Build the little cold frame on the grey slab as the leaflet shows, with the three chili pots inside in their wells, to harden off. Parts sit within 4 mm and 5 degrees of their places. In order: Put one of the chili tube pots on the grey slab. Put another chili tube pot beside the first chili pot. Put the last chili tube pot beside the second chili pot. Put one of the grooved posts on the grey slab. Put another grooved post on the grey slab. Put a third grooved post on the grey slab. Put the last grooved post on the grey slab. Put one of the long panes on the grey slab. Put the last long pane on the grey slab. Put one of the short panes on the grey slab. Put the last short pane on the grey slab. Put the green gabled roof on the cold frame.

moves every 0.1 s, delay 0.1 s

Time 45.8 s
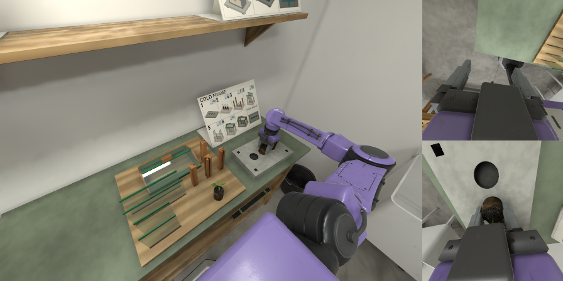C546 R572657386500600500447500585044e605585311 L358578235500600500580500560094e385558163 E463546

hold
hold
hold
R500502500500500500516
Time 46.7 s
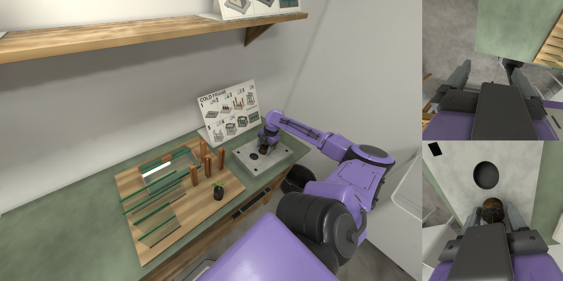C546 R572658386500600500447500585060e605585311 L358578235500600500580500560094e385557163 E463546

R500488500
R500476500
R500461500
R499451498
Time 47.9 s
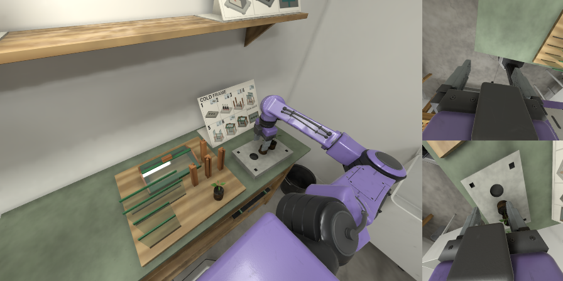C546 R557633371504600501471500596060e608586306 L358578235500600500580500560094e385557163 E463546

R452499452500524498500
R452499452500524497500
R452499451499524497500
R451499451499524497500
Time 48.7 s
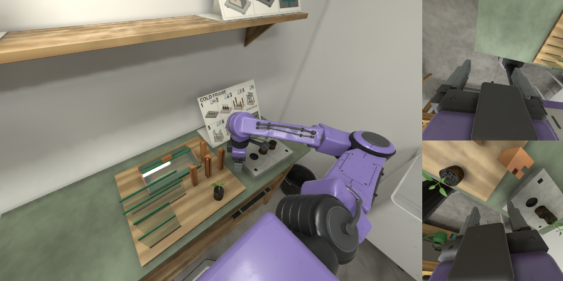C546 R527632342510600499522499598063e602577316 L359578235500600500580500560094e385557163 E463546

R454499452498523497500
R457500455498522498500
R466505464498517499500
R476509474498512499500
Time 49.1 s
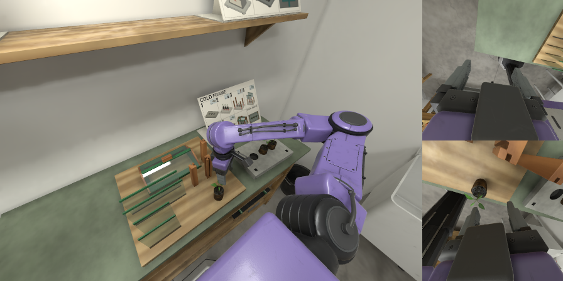C546 R513632328512599495545499589063e591569327 L359578235500600500580500560094e385557163 E463546

R487509484499507500500
hold
hold
R499501499
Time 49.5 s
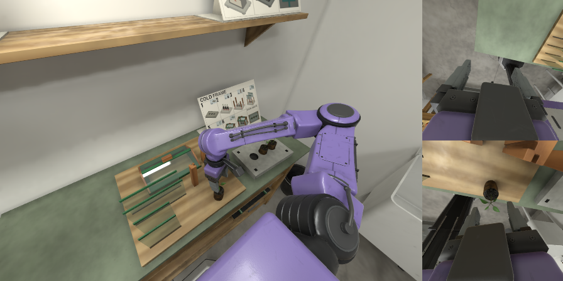C546 R508634323512599493552499585063e584566332 L359578235500600500580500560094e385557163 E463546

hold
hold
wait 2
R500513500
R500527500499500500500
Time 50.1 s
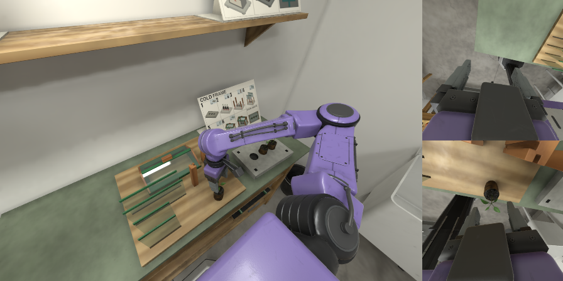C546 R508634323512599493552500585063e584566332 L359578235500600500580500560094e385558163 E463546

R500542500
R500549500
R500546500500500500500
R501539499e491511506
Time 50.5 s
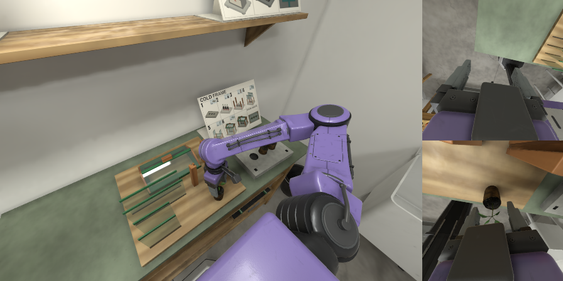C546 R508647323512599492552500585063e582568334 L359578235500600500580500560094e385558163 E463546

R501526500e495510503
R501516500
R500508500
hold
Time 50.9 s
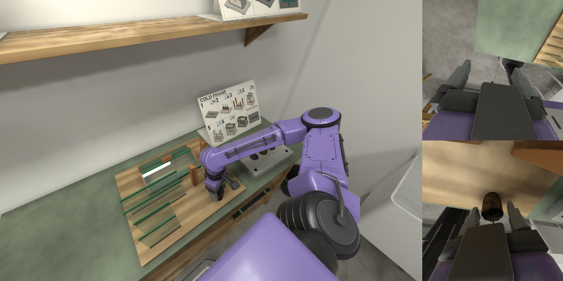C546 R508655323512599492552500585063e579571335 L359578235500600500580500560094e385558163 E463546

hold
R500500500500500500477
hold
hold
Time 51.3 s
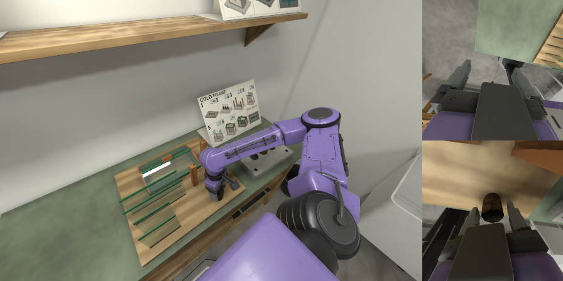C546 R508656323512599492552500585048e579571335 L359578235500600500580500560094e385557163 E463546

hold
hold
R500500500500500500494
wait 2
R501488501
R504477504500498500500
R513471514500492500500
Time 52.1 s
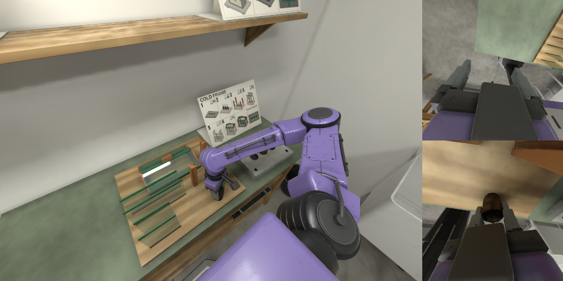C546 R508655323512599492552500585043e579571335 L359578235500600500580500560094e385557163 E463546

R524475524500485500500
R533483534500480500500
R538491540500477499500
R540496543500475499500
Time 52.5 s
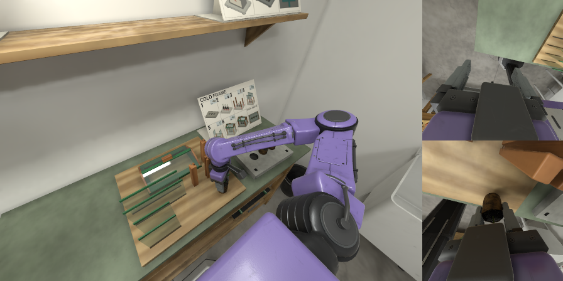C546 R514647329512599494541501591043e588571330 L359578235500600500580500560094e385558163 E463546

R541498543500474499500
R541498543500474499500
R541498543501474499500
R541499544501475500500
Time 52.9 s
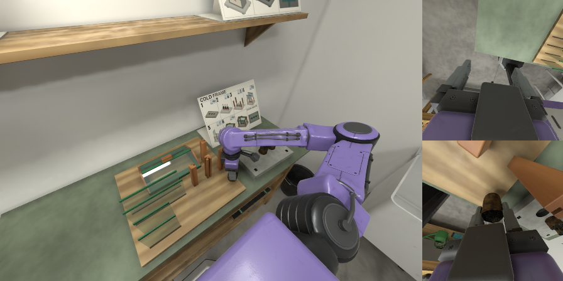C546 R526646342514599497515501599043e598575321 L359578235500600500580500560094e385558163 E463546

R541499544501475500500
R542499544501475500500
R541499543501474499500
R541498543501474499500
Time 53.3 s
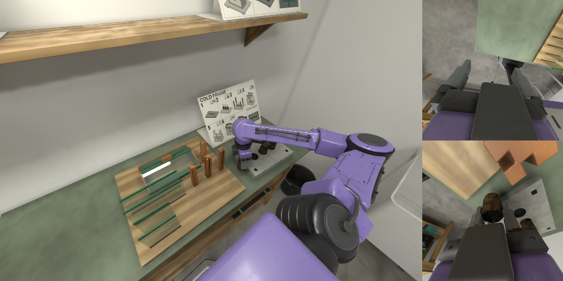C546 R538646356513599501488500599043e603579315 L358578235500600500580500560094e385558163 E463546

R540499543500474499500
R540499542500475500500
R537501540500477500500
R528509530501483500500
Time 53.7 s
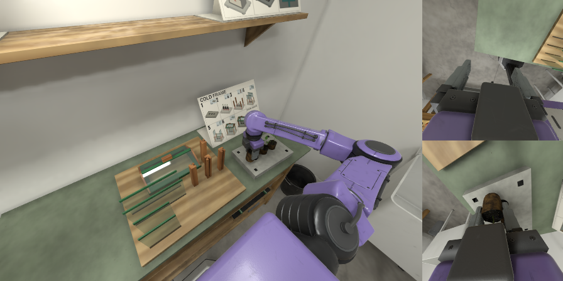C546 R551645370513599505461500592043e606581311 L358578235500600500580500560094e385558163 E463546

R517517518
R508516508501495499500
hold
hold
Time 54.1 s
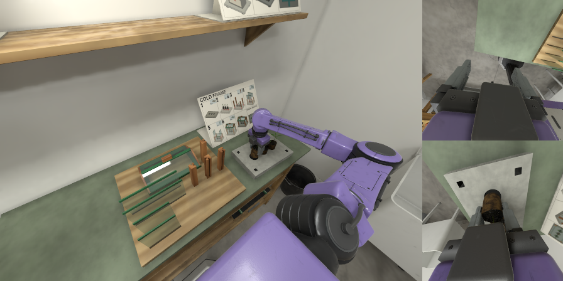C546 R558649377512599507448500585043e606582310 L358578235500600500580500560094e385558163 E463546

hold
hold
hold
R500502501
R499504501
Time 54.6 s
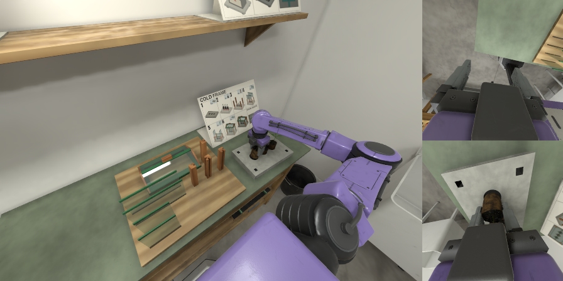C546 R558650377512599507447500585043e606582311 L358578235500600500580500560094e385557163 E463546

R500506501
R500507500
R500508500
R500508500
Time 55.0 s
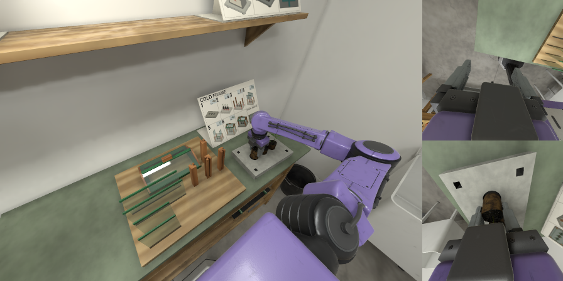C546 R558652377513599507447500585043e606581311 L359578235500600500580500560094e385557163 E463546

R500508500
R499507500
R500507500
R500507500
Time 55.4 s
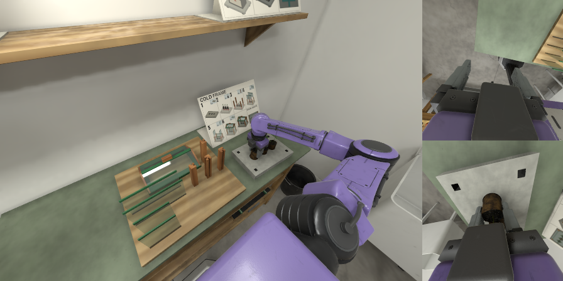C546 R558654377513599507447500585043e605581312 L358578235500600500580500560094e385557163 E463546

R500508500
R500508500
R500508500
R500506500
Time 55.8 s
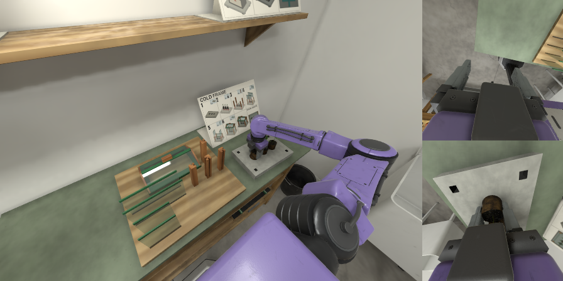C546 R558657378512599507447500585043e605581312 L358578235500600500580500560094e385557163 E463546

hold
hold
R500501499
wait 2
R500501499500500501517
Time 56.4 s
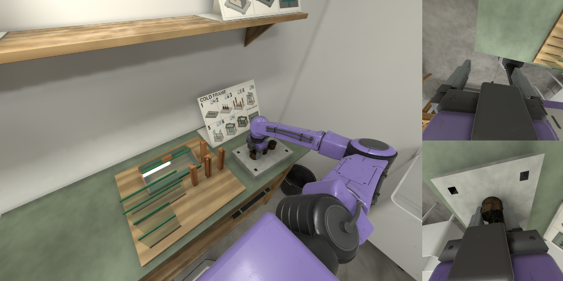C546 R558658378513599508447500585043e605581313 L358578235500600500580500560094e385558163 E463546

hold
hold
R500500500500500500500
hold
hold
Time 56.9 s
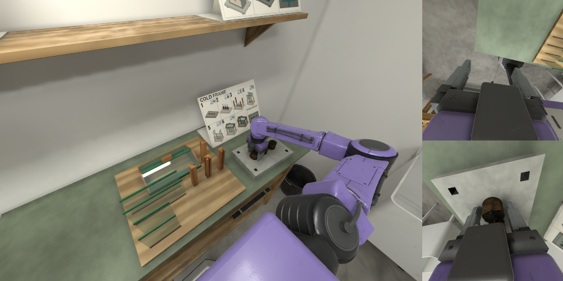C546 R558658377512599508447500585060e605581312 L358578235500600500580500560094e385558163 E463546

R500489500
R500477500
R500462500
R499451500
R494443498
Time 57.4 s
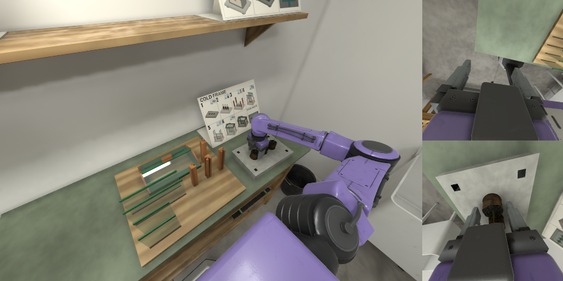C546 R558653377512599508448500585060e606581311 L358578235500600500580500560094e385557163 E463546

R485441494499499501496
R469449488498499502500
R454460483497498503500
R443470478496498503500
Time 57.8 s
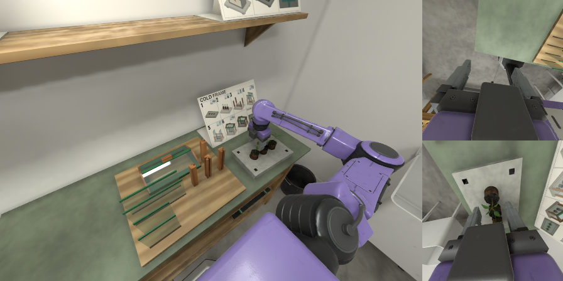C546 R554636376511599508447499585056e606581311 L358578235500600500580500560094e385557163 E463546

R438475476496498504495
R436477475496498504500
R436478475497498505500
R437482475497499505500
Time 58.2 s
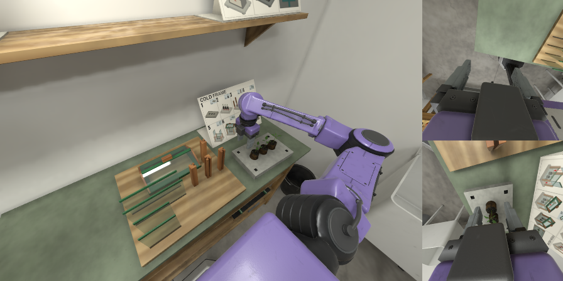C546 R536627369507600504445500584051e601576318 L359578235500600500580500560094e385557163 E463546

R440487476497499505497
R450493480497499504500
R462498484497499503500
R476501490
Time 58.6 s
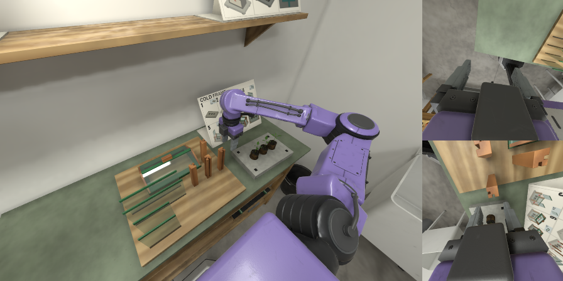C546 R518622362502600501444500583048e592569326 L359578235500600500580500560094e385557163 E463546

hold
hold
hold
hold
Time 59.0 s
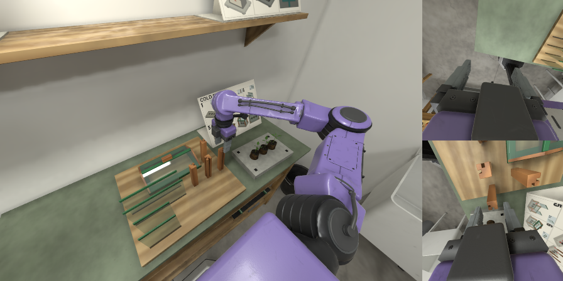C546 R512622360501600500444501583048e589566329 L358578235500600500580500560094e385557163 E463546

R500511500500500501500
R500523500
R500537500500499501500
R500543500e500513502
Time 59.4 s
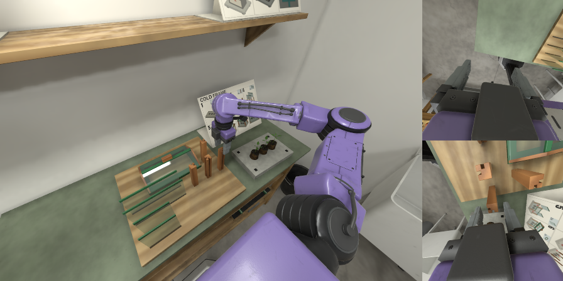C546 R511626360500600500444500583048e589567329 L359578235500600500580500560094e385557163 E463546

R500542500e499511502
R500535500
R500523500
R500514500
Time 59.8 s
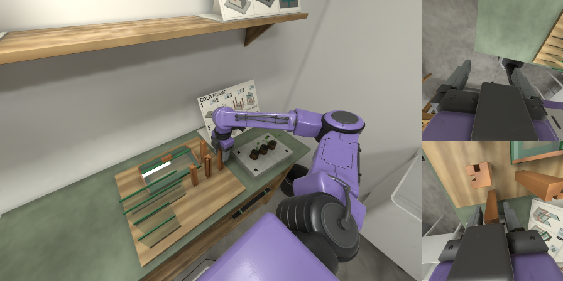C546 R511639360500600499443500582048e588570329 L358578235500600500580500560094e385558163 E463546

hold
hold
hold
R500500500500500500460
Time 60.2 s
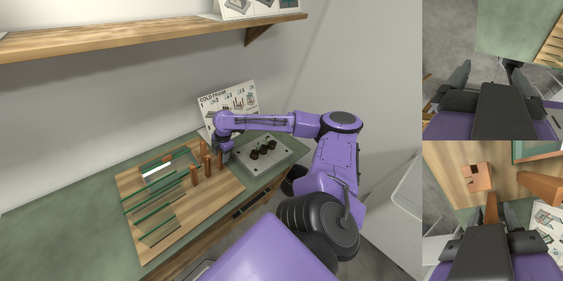C546 R511641360500600500443500582048e588571330 L359578235500600500580500560094e385558163 E463546

R500500499500500500460
R500500499500500500469
hold
hold
hold
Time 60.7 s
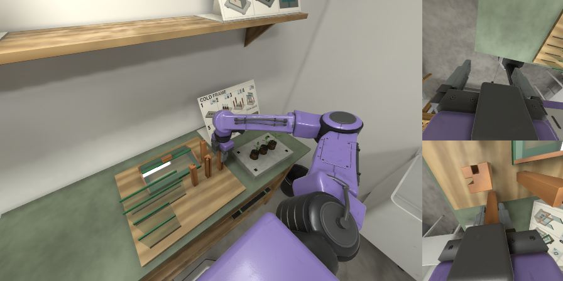C546 R511641359500600500443500582027e588571330 L358578235500600500580500560094e385558163 E463546

R500491500
R501480501500501500500
R504466503500503501500
R510458507500506500500
R520459514500512500500
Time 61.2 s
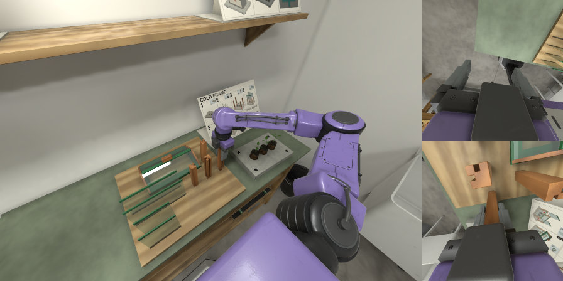C546 R512636360499600500444500583027e589570329 L359578235500600500580500560094e385558163 E463546

R529466521500517500500
R536474527500521500500
R539479529500523500500
R540481530500524499500
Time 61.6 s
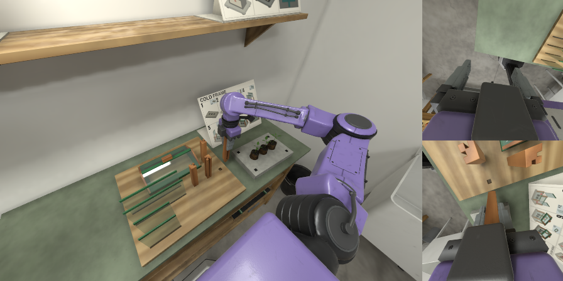C546 R519625365499600500457499590027e594570325 L359578235500600500580500560094e385558163 E463546

R541481530500525499500
R541481530500525499500
R541481529500525500500
R541482530500525500500
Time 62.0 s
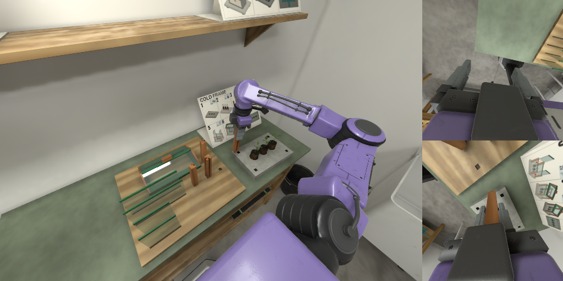C546 R532619375499600500483500598027e597572322 L358578235500600500580500560094e385558163 E463546

R541483530500525500500
R541487530500525499500
R540491530500525499500
R540498530500525499500
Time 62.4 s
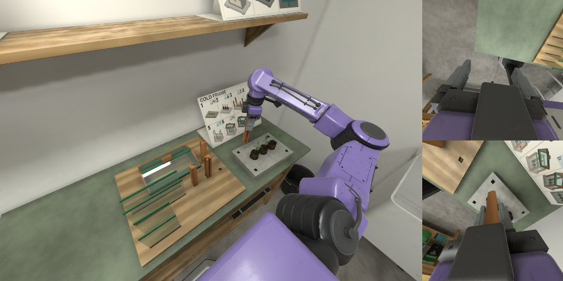C546 R544614384499600500510500600027e598572321 L358578235500600500580500560094e385558163 E463546

R540504530500524500500
R541508530501524500500
R541511530501524499500
R541513530501525499500
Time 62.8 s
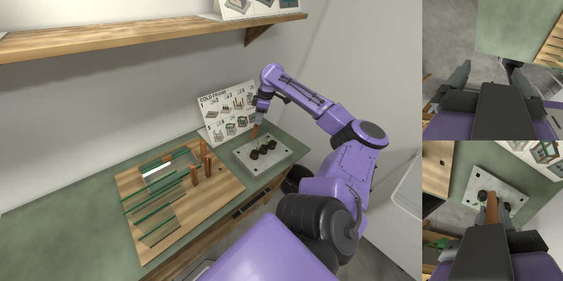C546 R557614393499600500536501593027e598572321 L359578235500600500580500560094e385558163 E463546

R541513530501525499500
R541513530501525500500
R541513530501525500500
R541513530501525500500
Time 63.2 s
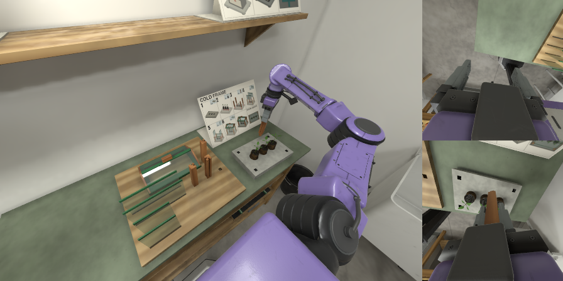C546 R570618403499600500559500581027e596571323 L358578235500600500580500560094e385558163 E463546

R540514530501524499500
R537519528501522499500
R532525524501519499500e475502520
R522529517501514499500
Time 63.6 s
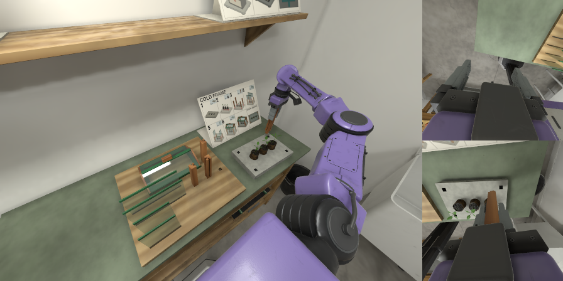C546 R582622412499600500578501562027e590568328 L358578235500600500580500560094e385558163 E463546

R512529510
R505521504
R502512501
hold
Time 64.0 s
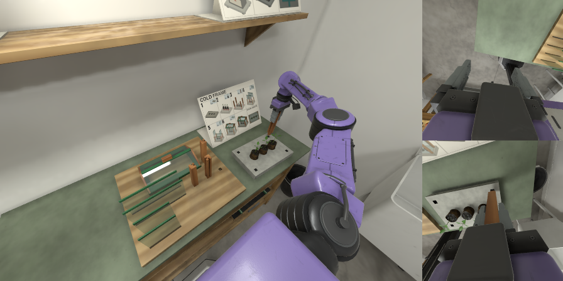C546 R588631416500600500585500552027e585570332 L358578235500600500580500560094e385558163 E463546

hold
hold
hold
R500501500
R499502500500499500500
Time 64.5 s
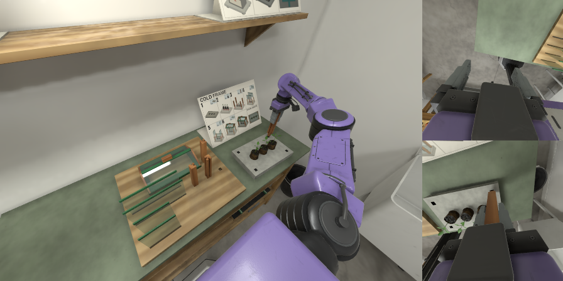C546 R588632416500600501585500552027e585570332 L358578235500600500580500560094e385558163 E463546

R499504499
R499505499
R500507499
R500507500
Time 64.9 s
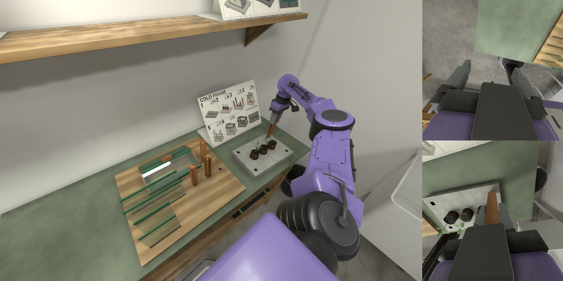C546 R588633416500600501585499553027e585571332 L359578235500600500580500560094e385558163 E463546

R500508500
R500508500
R500508500
R500507500
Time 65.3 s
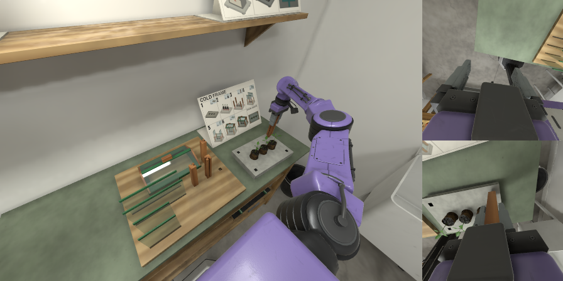C546 R588636416500600501585500553027e585571332 L358578235500600500580500560094e385558163 E463546

R500507500
R500507500
R500508500
R500506500
